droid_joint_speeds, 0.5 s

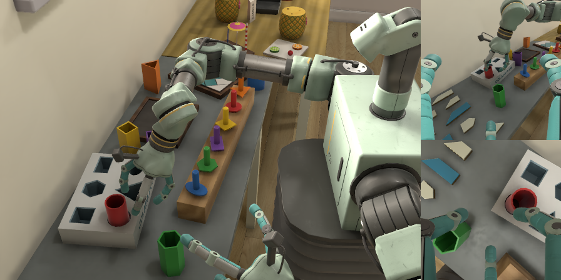R joints 94 17 -84 103 -136 98 -30, 538 33 167, 38 22 -90, 0 -97 -23, 72, tips 0 -44 146, 38 22 146, -38 22 147. L joints -32 64 57 144 -76 48 -102, 343 262 301, 63 -77 -14, -69 -63 35, 142, tips 0 82 147, 71 -41 147, -71 -41 147. Torso joints 404. Base. Camera 332 760 943, 4 -77 -64, -100 -4 -2

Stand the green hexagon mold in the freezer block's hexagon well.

[-0.20, 0.03, 0.16, 0.36, 0.05, -0.18, -0.10, 0.49, 0.000, 0.000, 0.000, 0.000, 0.000, 0.000, 0.000, 0.000, 0.000, 0.00, 0.00, -0.01, 0.00, 0.00, 0.00, 0.00, 0.00, 0.000, 0.000, 0.000, 0.000, 0.000, 0.000, 0.000, 0.000, 0.000, 0.002, 0.000, 0.000, 0.000]
